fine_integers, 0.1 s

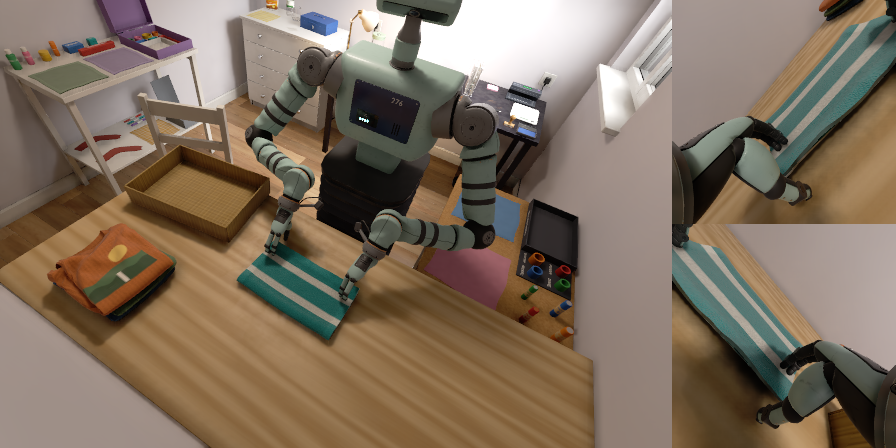R 406 -115 23, 14 0 -99, 99 2 14, 58, tips 13 4 105, 18 75 106, 3 75 105. L 419 131 24, 14 -1 -99, -99 9 -14, 58, tips 12 -4 104, 18 -75 105, 3 -75 105. Base. Camera 874 227 794, -62 -23 -75, -48 87 12
40614,-11500,2350,21255,21664,1554,5782,1253,440,10470,1770,7480,10571,336,7484,10534,41864,13090,2370,-20522,22441,-1614,5841,1244,-392,10449,1780,-7490,10528,329,-7496,10531,0,0,0

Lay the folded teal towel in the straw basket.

40605,-11474,1613,21251,21662,1593,5858,1247,337,10447,1768,7530,10569,336,7535,10510,41863,13112,1631,-20487,22402,-1708,5832,1248,-364,10447,1782,-7496,10528,333,-7511,10528,0,-2,0
